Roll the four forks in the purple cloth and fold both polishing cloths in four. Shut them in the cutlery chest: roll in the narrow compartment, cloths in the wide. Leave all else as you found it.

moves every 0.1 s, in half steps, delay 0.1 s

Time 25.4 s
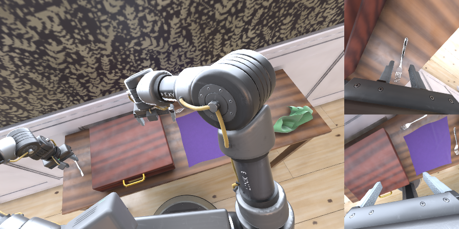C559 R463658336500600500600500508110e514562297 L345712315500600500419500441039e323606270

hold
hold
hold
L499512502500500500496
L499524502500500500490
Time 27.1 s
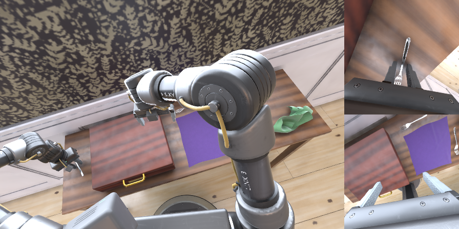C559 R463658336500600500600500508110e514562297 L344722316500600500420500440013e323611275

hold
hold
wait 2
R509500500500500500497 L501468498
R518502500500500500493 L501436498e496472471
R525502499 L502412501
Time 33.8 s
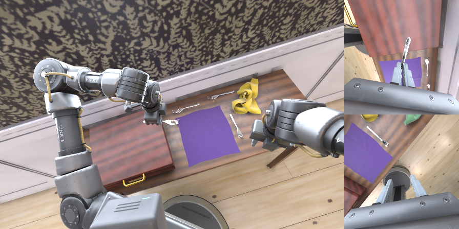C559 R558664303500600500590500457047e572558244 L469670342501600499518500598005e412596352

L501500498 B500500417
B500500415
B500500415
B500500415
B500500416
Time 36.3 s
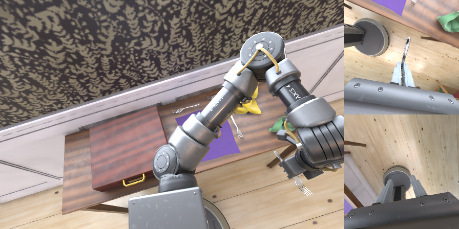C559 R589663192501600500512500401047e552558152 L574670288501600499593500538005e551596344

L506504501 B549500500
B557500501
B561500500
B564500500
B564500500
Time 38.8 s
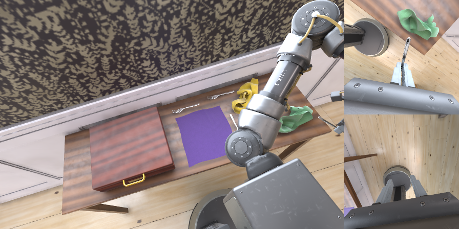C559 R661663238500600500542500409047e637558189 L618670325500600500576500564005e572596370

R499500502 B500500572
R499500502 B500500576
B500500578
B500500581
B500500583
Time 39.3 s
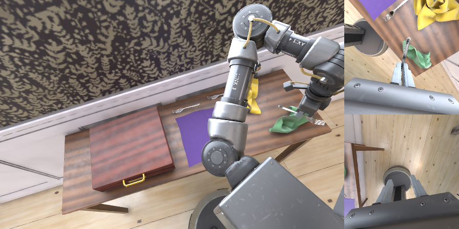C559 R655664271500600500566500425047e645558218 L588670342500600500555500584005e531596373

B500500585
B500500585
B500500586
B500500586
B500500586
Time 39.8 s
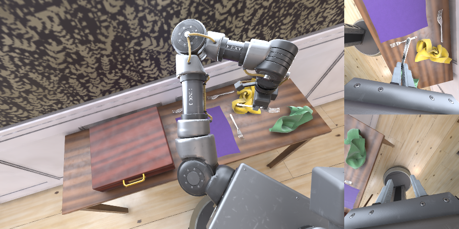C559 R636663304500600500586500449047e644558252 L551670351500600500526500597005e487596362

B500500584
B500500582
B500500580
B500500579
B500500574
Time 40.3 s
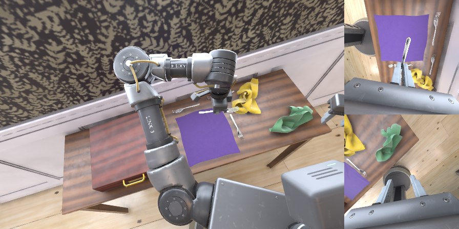C559 R609663330500600500598500478047e633558282 L514670348500600500494500600005e450596339

B500500571
B500500568
B500500564
B500500559
L500500500 B500500553
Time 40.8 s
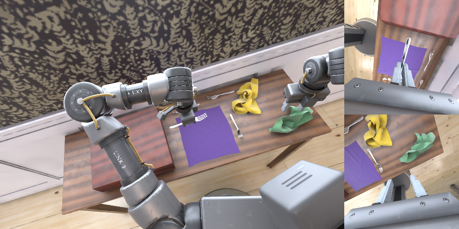C559 R582663344500600500600500504047e618558302 L485670337500600500469500595005e426596313

R503500499 B500500548
L502500501 B500500543
B500500537
B500500531
B500500525
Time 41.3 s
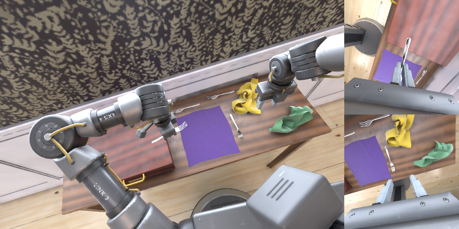C559 R563663348500600500598500520047e606558313 L468670326500600500454500589005e415596294

R503500499 B500500519
B500500512
L504500502500502500500 B500500506
hold
hold
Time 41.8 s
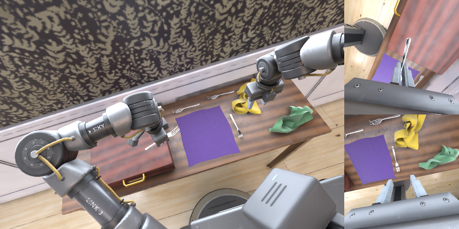C559 R557663349500600500597500525047e603558316 L464670322500600500450500587005e412596289

hold
hold
L481496484502502496500e480488468
L459492469502502492500e460480434
L442490454503504488500e442478403
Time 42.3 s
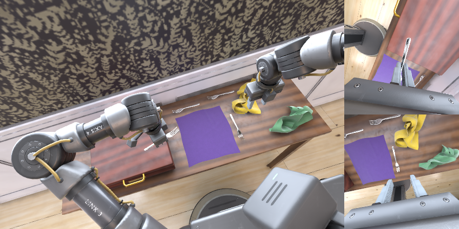C559 R558664350500600500597500525047e603558316 L460670320503600501451500587005e409594283

L432488447504504487500e440484389
L425488444504506487500e440488376
L424486441502506486500e447494370
L426486442502506486500e457500373
L427486443502504486500e466508377
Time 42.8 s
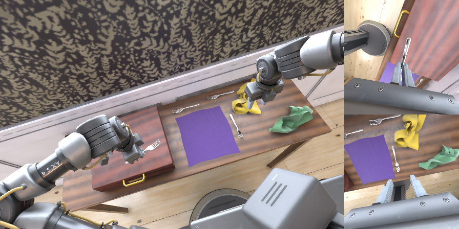C559 R557664349500600500597500525047e603558316 L442667306515599504455503589005e395592252

L430488447503504488500e475512390
L435490451503504488500e481518405
L444490460502504492500e486514422
L457492469501502494500e493512446
L475494483501502498500e499504471
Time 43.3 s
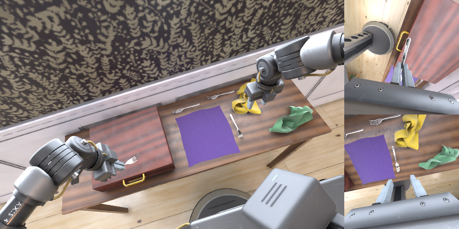C559 R557663349500600500597500525047e603558316 L427664294525597506459505591005e390596229

Le501500489
L498500499
hold
hold
hold
L499500497501498498500
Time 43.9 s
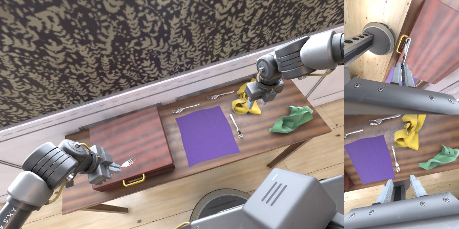C559 R557663349500600500597500525047e603558315 L426664293525597506459504591005e390596228

L495502496504496495500e492516479
L495504493510494494500
L493506492514492489500e483544452
L495510491518492486500e481560447
L502514496519492484500e479574448
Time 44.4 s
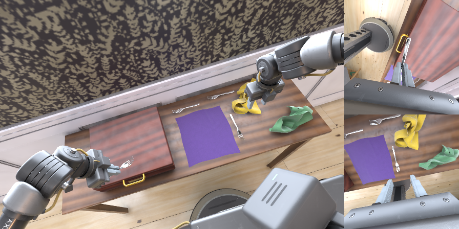C559 R557663349500600500597500525047e603558316 L425665292530594515455500589005e387605219

L513518502521494484500e480588457
L523518511522498482500e481596471
L533518518523502480500e481604484
L542514524522506477500e483604498
L551510529521508479500e491598514
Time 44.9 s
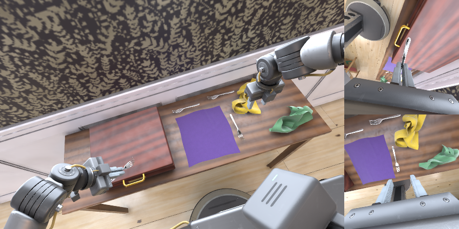C559 R557663349500600500597500525047e603558316 L430669294544584533452491587005e382629213

L554504530519510483500e492586527
L554500530518510486500e493576537
L547496527516510490500e495560538
L539496521512510493500
L525496512507506495500
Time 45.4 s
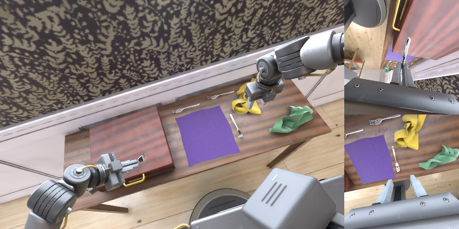C559 R557664349500600500597500525047e603558315 L442670301557572540458483589005e381646221

L513498506504504497500
hold
hold
hold
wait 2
L501498498
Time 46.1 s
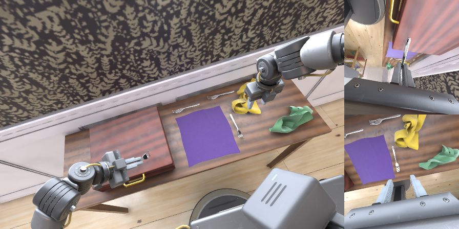C559 R557663349500600500597500525047e603558315 L444670302559570540460481590005e381648222

hold
hold
L500500500
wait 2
R502500501500504500500 L507500503501500503500
R504502502500510500500e510506511 L516500512501504507500e498512546
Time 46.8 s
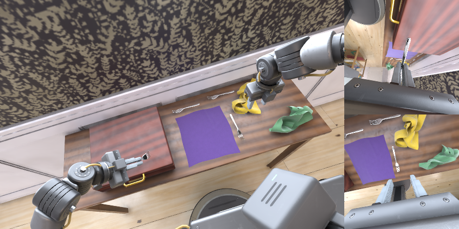C559 R557663349500600500597500524047e603558316 L445670302559570541460481590005e381648223

R505504503500514500500e516510519 L523500518499506511500e499516575
R507506503500518500497e519512520 L527500522498508514500e503514597
R507506503500522500497e521516521 L536502526497510521500e506496612
R508506502500526500500e525518523 L545502531498514523500e509466615
R509506504500530500500e527522526 L551500538496516527500e515434616
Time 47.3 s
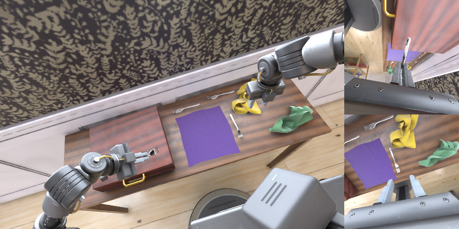C559 R559665350500600500600500508044e608562320 L452670308551578535471478593005e382648246

R511508505500534500500e531528533 L555500542495518529500e525414619
R513510506500536500500e534534536 L559500544494520531500e540404621
R513512506500540500500e535540539 L562502545493522532500e553402625
R513510506500542500497e535542539 L561502545494524531500e566408618
R511510505500542500500e528540534 L556502545495524529500e574416604
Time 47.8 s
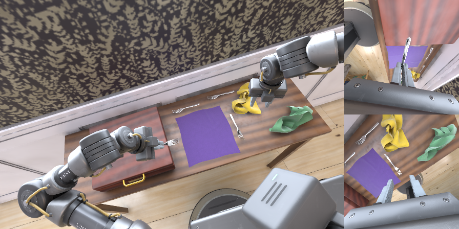C559 R562667351500600500597500475043e616570329 L467671319535591522494478597005e392625277

R509510504500540500500e518528522 L552502540497526525500e572430586
R505510503500538500500 L545504535499526521500e568442570
R504508502500536500500 L538504532500528518500e559450553
R504508502500536500500 L534504527502528514500e551454538
R503508504500536500500 L530504525501530512500e546456529
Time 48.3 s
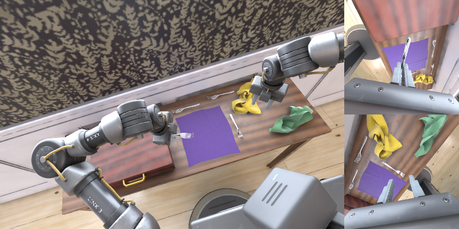C559 R563669352500600500583500445041e619575333 L478672328522597514521481596005e408611293

R503508504500534500497 L528504525501530512500e543460525
R501508503500534500500 L526506524502532510500e545460522
R501508503500534500500 L526508524502532510500e544460519
R501506503500534500500 L525508523502534510500e546464520
R503506504500534500500 L523508522502536510500e547466518
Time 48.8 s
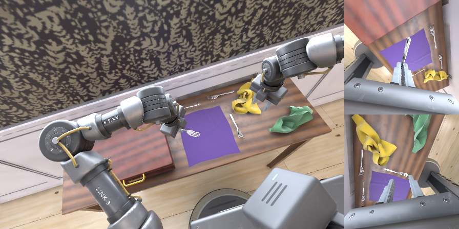C559 R564671353500600500563500422038e619576335 L485674335516598510548484586005e420601299

R503508504500534500500 L523508522502536510500e548466516
R502508505500534500500 L521508521502536510500e549466513
R500508504502534501497 L521510521502536510500e549472514
R501506503502532501500 L519510520501538507500e543484516
R503506504500532500500 L520512518501538507500
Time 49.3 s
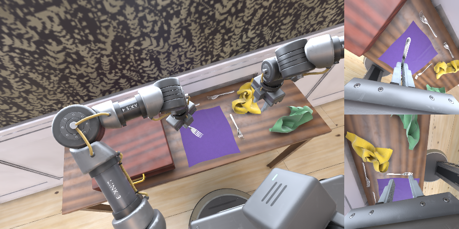C559 R564673354500600500537500407038e620578336 L490676340510599506574488566005e432594303

R503508504500532500500 L520512518501538507500
R500508504500534500500 L520514518501538507500
R500508504500532500500 L517512519499538506500
R500508504500532500500 L516514517499540506500
R501508503500530500500 L516514517499540506500
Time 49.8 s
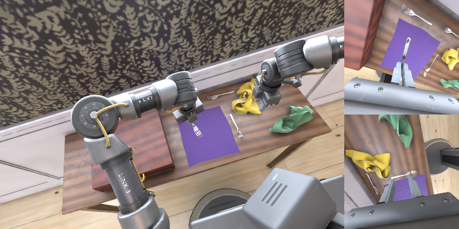C559 R564675355500600500510500400035e620581338 L495679345506600503593493537005e441594308

R501506503500532500497 L516514517500540504500
R501506503500530500500 L515514516500538504500
R498508504500530500500 L513516515500538504500
R498508504500530500500 L513516515500538504500
R500508504500530500500e496502503 L514516513500538504500
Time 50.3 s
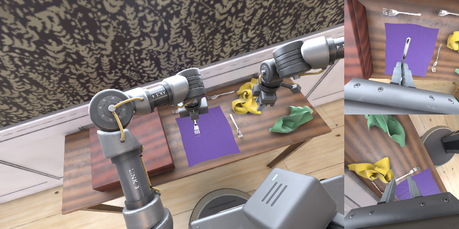C559 R564677356500600500483500401032e620583340 L498683349503600501600497504005e449595312

R501508503500530500500 L514516513499538502500
R501508503500530500500 L512516512499538502500
R499508502500528500500 L511518514499538502500
R498508504500528500500 L511516514501536503500e528500507
R501510503500528500500 L512518512499534502500e526500506
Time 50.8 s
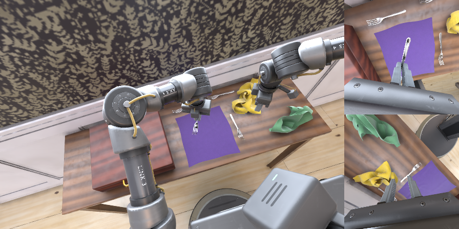C559 R564679357500600500459500409032e619584341 L501688352501600500596499471005e456596314

R501510503500526500500 L510516511500532500500
R499508502500526500500 L509518509500532500500
R498508504500526500497 L508518511500534500500
R499510502500526500500 L508518511500534500500
R499510502500524500500 L508518511500534500500
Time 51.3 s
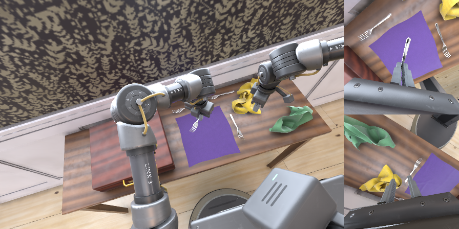C559 R564682358500600500439500421030e619586342 L504692355501600499583499445005e461598316

R499510502500524500500 L508520511500534500500
R496510503500522500500 L508520511500536500500
R496510503500522500500 L508522511500536500500
R497510501500520500500 L508522511500536500500
R497510501500520500500 L509522509500536500500
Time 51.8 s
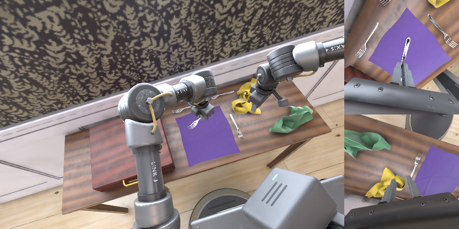C559 R564685359500600499424500435029e619589344 L506698358500600499562499422005e465600318

R497510501502520501500 L507524508502534501500
R495512502502522501500e492502503 L506526510503534499500
R496512500500522500500e491504505 L505528509500532500500
R496512500500520500500 L505530507500528500500
R496514500500520500500 L504532506500524500500e506526510
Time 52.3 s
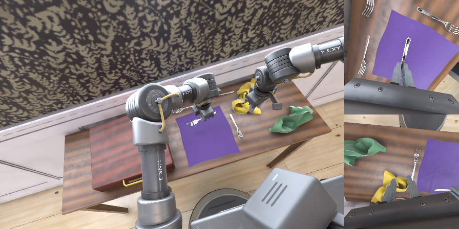C559 R563687359500600500414500449029e617590345 L507705360500600499538500407005e469604320

R496516500500522500500 L505534504500520500500e501532512
R496514500500524500500 L504536502500516500500
R496514500500524500500 L501538503500510500500
R494518499500524500500 L502544501500506500500e499538511
R490522497500526500500 L502554501e493556514
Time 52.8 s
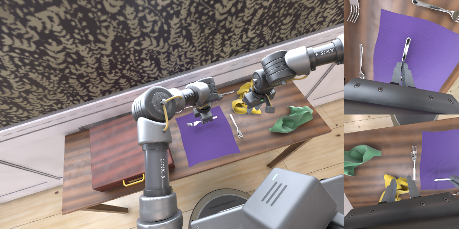C559 R562692359500600500405500468029e616594347 L508714361500600499526499403005e470612323

R490518497500522500500 L500550500
R495510497
R498502499 L498506499
hold
hold
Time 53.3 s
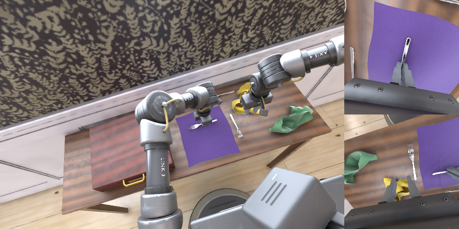C559 R560694358500600500403500477029e614595349 L508721361500600499526500403005e469618324

L500500500500500500515
hold
hold
hold
hold
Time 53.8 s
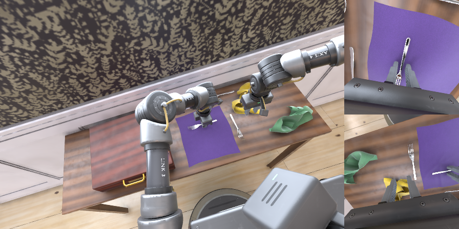C559 R560694359500600500403500477029e614595349 L508721361500600499526500403020e469618324

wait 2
L500482500
L500464500500500500504
L500454500
L497456501
R496502498 L484460515502500501500
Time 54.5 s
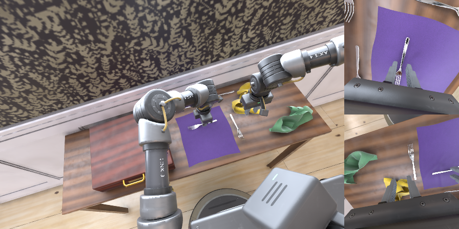C559 R560694359500600500403500477029e614595349 L508714361500600500526500403024e469613323

R490506497500500500496 L466466530506498501500
R482512496 L443472550510496503500
R476516495 L429476566512496503500
R474520494 L431482569512498503500
R476524495 L445488564510498503500
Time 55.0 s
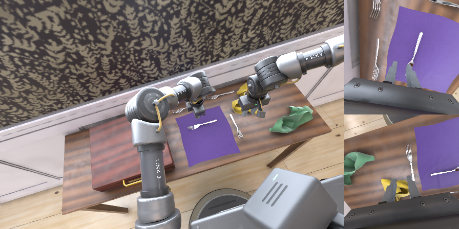C559 R557697358500600500403500477029e610598350 L496706372498600506528506404024e464609321

R476534495 L466502552e498528508
R477544493 L482516542
R477554493 L493532534
R478562496e465540517 L494540531e515550511
R480558495 L496540522e508552511
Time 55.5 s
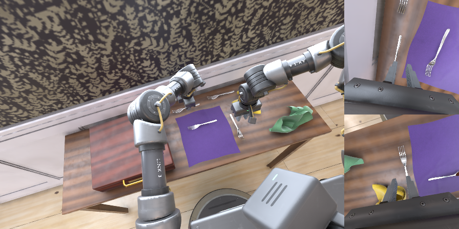C559 R551707356500600500403500477025e602606354 L489710383497600509528510405024e467618324

R485546495 L494534517e510536507
R491528496 L497518510e507518503
hold
hold
L500500500
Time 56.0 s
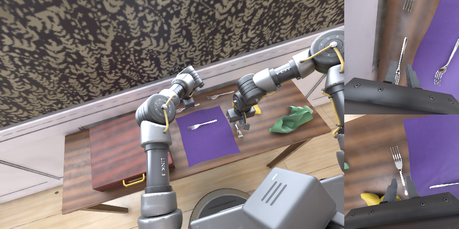C559 R548715355500600500403500477025e598610356 L488715386497600509528510405024e468623325

hold
hold
hold
R500506500500500500497 L500506500
R500514500 L499514502501500498497
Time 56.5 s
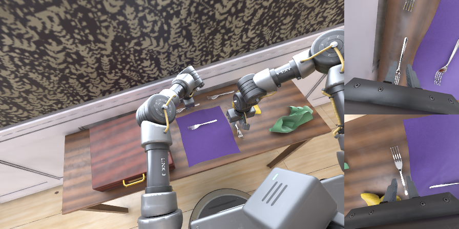C559 R548716355500600500403500477025e599610356 L488716386497600509528510405024e468624325

R500522500 L498522504
R500524500 L498524504
R498522499 L498520504e505524503
R501518498 L498514504e501524503
R501510498 L500510500
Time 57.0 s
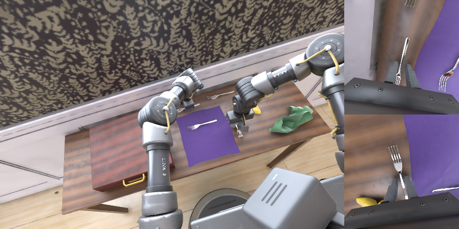C559 R548721355500600500403500477022e597615357 L488721387498600509528510405021e469629326

hold
hold
hold
R500500500500500500478 L500500500499500502479
hold
L500500500500500500500
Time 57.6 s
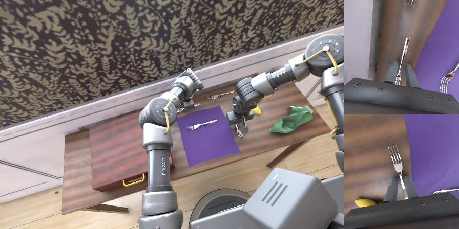C559 R548721355500600500403500477022e597615357 L488721387497600509528510405021e469630326

hold
hold
hold
hold
hold
R504480502500512500500 L501480494
